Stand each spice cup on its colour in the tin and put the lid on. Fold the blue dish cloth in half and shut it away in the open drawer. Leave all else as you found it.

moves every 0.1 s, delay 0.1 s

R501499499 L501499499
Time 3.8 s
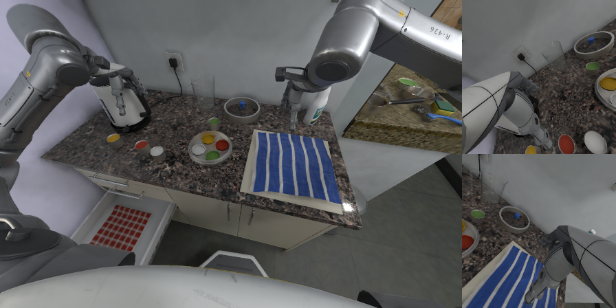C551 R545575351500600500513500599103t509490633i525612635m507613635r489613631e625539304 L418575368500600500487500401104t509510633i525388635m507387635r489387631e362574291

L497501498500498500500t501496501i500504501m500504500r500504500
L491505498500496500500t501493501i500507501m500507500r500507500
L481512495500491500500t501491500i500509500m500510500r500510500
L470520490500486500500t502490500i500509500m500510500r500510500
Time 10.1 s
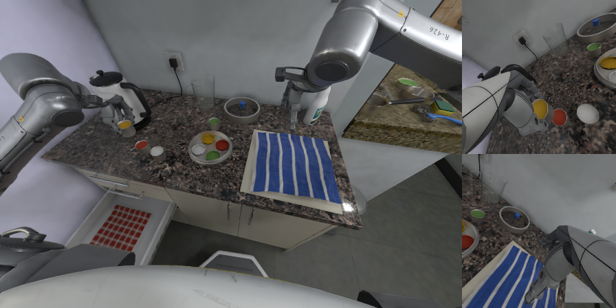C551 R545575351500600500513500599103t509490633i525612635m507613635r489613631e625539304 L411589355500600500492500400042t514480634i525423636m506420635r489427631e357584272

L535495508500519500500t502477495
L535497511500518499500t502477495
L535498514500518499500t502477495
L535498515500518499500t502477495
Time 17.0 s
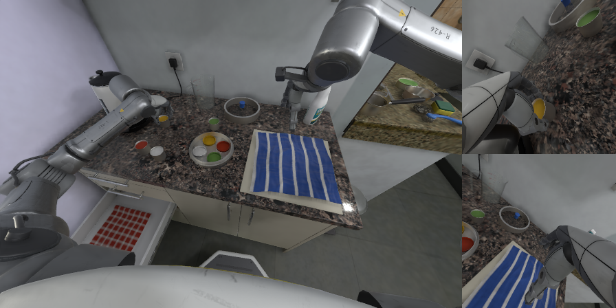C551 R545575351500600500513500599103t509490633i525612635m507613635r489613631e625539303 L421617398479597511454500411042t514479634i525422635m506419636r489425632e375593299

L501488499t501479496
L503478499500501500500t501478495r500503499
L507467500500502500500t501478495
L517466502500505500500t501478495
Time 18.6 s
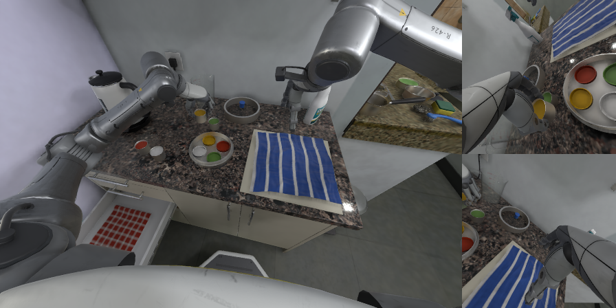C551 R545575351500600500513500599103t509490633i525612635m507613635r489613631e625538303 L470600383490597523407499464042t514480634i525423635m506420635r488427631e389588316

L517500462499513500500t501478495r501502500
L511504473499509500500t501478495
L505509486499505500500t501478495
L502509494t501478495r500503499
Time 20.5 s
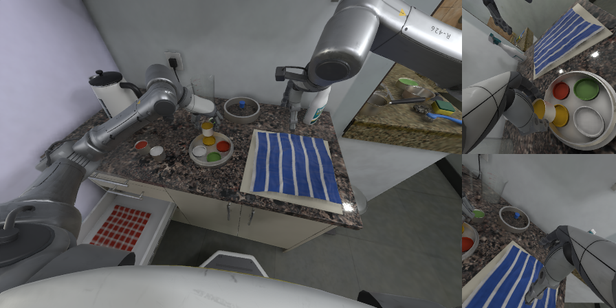C551 R545575351500600500513500599103t509490633i525612635m507613635r489613631e625539303 L477605369495597524402499481042t514480634i525423635m506420635r489427631e387591313

L499523498t501478495
L499520498t501478495
L500514499t500483497i499510498m500506498r500502500
L500507499t500494499i500503499m500502499r500501500
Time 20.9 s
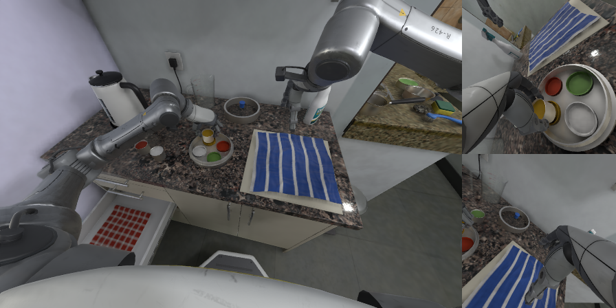C551 R545575351500600500513500599103t509490633i525612635m507613635r489613631e625539303 L477614368495597523402499481042t514480634i525423635m506420635r489427631e387596309

L500502499t500501500i500499500m500499500r500499500
hold
Li500499500m500499500r500499500
Lt500501500i500499500m500499500r500498500
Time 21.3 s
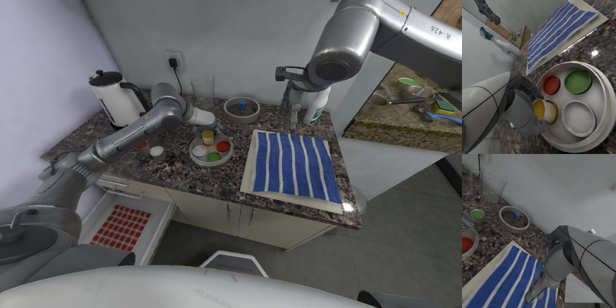C551 R545575351500600500513500599103t509490633i525612635m507613635r489613631e625539304 L477616369495597524402499481046t513482634i525421635m506419635r488426631e387597309

Lt500502500i500497500m500497500r500497500
Lt499504500i500493500m500495500r500493500
Lt500502500m500497500r500490500
Lr500492500
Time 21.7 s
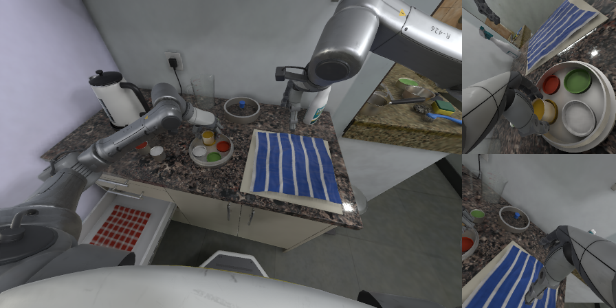C551 R545575351500600500513500599103t509490633i525612635m507613635r489613631e625539303 L477617369495597524402499481053t513485634i525416635m506414635r488420632e387597309

Lt500499500
hold
hold
L500492499
L500484499e503496505
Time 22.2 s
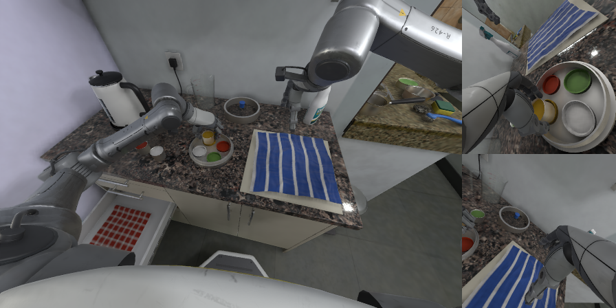C551 R545575351500600500513500599103t509490633i525612635m507613635r489613631e625539303 L477617369495597524402499481054t513484634i525414635m506414635r488414631e387597309

L501475502499499499500
L503469508498497499500
L505472519495493498500
L507480529492490497500t500501500i500499500m500499500r500498500
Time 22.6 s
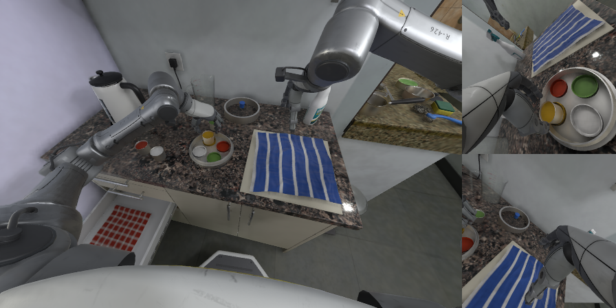C551 R545575351500600500513500599103t509490633i525612635m507613635r489613631e625539304 L477607370495597522402500479054t513484634i525414635m506414635r488414631e388593313

L508489535491488497500t499505500i500495500m500495500r500494500
L508495536491487497500t499508500i500492500m500492500r500491500
L507499533492488496500t499507500m500493500
L506501528493490497500
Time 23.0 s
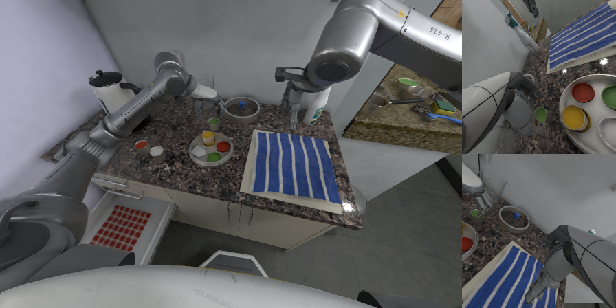C551 R545575351500600500513500599103t509490633i525612635m507613635r489613631e625539303 L480602384497600508407500463063t512489634i525409635m506409635r488408632e397588322

L504505518496493498500
L501508508
L500506501
hold
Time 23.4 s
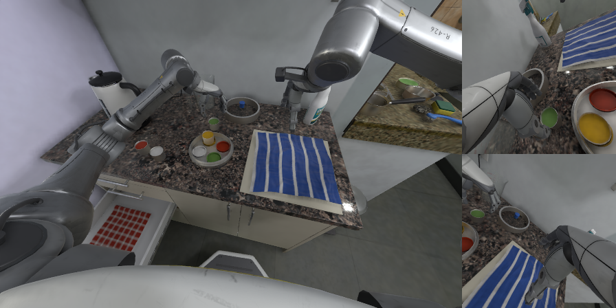C551 R545575350500600500513500599103t509490633i525612635m507613635r489613631e625539303 L482604393500600500412500453070t512492634i525406635m506406635r488405631e402588325

L500500499500500500500
hold
L500499499
L500500498t500499500i500502500m500502500r500502500
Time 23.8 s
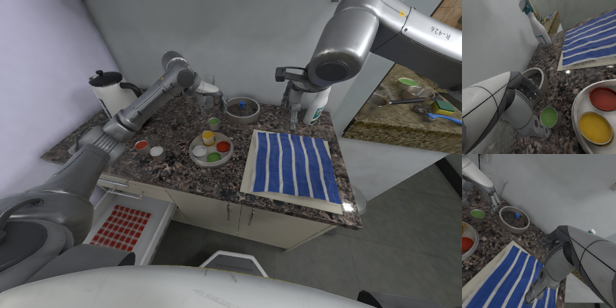C551 R545575350500600500513500599103t509490633i525612635m507613635r489613631e625539303 L482605393500600500412500453070t512492634i525406635m506406635r488405631e403588325

L500504498t501496500i500505500m500505500r500505500
L500510499i500505500m500505500
L500519499t501496500i500505500m500505500r500505500
L499524499500499500500t501496500
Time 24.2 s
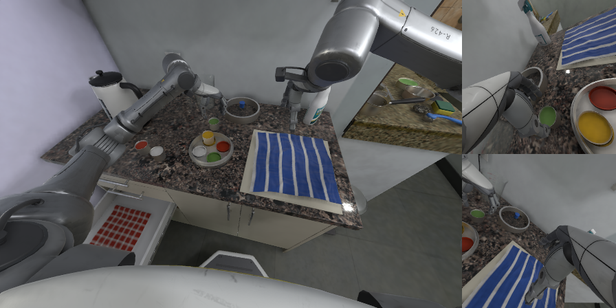C551 R545575350500600500513500599103t509490633i525612635m507613635r489613631e625539303 L482607393500600500412500453063t512489634i525410635m506410635r488409631e403589324

L499521499t500499500m500501500
L500514499t500492500i499505500m500503500r500501500
L500506499t500498500i499500500m500501500
Li500499500
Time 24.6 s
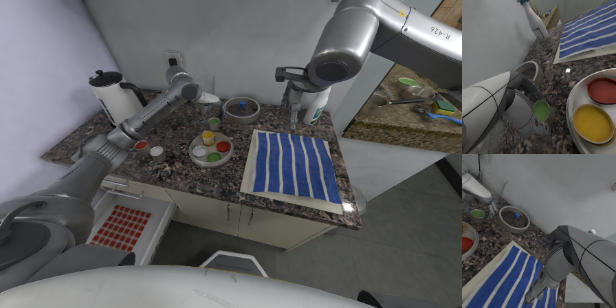C551 R545575350500600500513500599103t509490633i525612635m507613635r489613631e625539303 L482616393500600500412500453055t513485634i525414635m506413635r488412631e403594322

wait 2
Lt500499500i500502500m500502500r500502500
Lt501495500i500505500m500505500r500505500
Li500505500m500505500r500505500
Lt501496500i500505500m500505500r500505500
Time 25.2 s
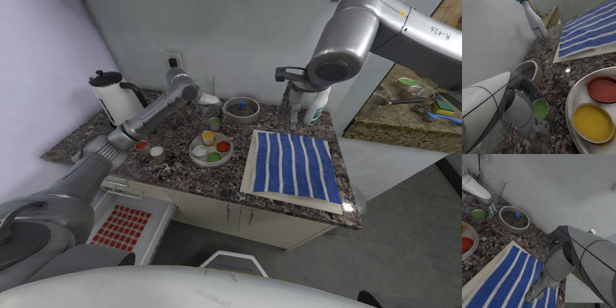C551 R545575350500600500513500599103t509490633i525612635m507613635r489613631e625539303 L482617393500600500412500453049t513482634i525417635m506417635r488416632e402594322

Lt500501500i500505500m500501500r500505500
Li500505500r500505500
Lt500499500i500501500m500501500r500505500
Lt501489498i500503499m500503499
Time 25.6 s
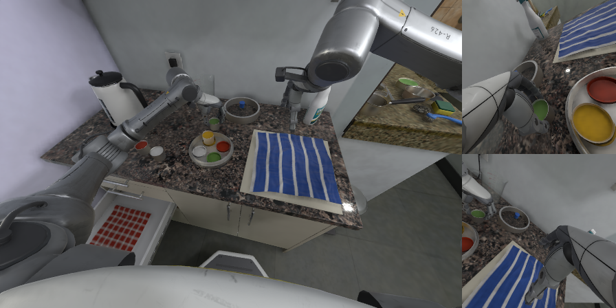C551 R545575350500600500513500599103t509490633i525612635m507613635r489613631e625539303 L482617393500600500412500453047t513483634i525422636m506418636r488422632e402594322

Lt502480497i499507499m500505499
Lt502477495i499511497m500507498
Lt501479496i499512497
Lt501479496i499514497m500510498r500502500
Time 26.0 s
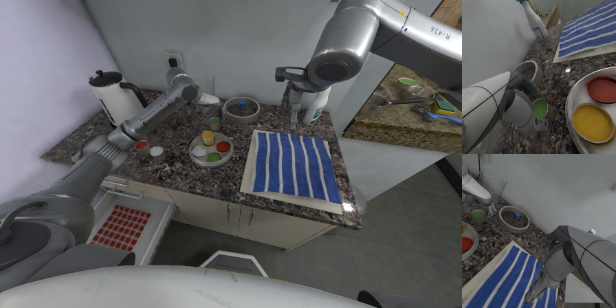C551 R545575350500600500513500599103t509490633i525612635m507613635r489613631e625539303 L482617393500600500412500453043t514479634i525421635m506418636r489425632e402594322

Lt501479496
L500493498t501479496m500509498
L500485498t502478495i498512497
L500474496t502478495
